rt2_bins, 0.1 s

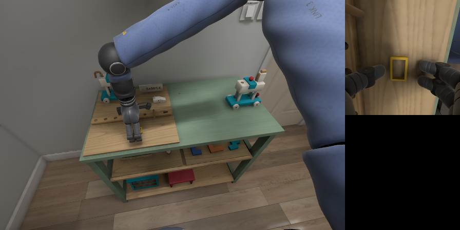R 565 157 31, 0 0 -100, -99 -14 0, 59, tips 0 -42 169, 15 39 168, -15 39 168. Camera 136 -3 590, 68 -1 -73, -2 -100 0

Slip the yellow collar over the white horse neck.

0 130 128 128 128 128 128 170 128 128 128 128 127 127 128 127 127
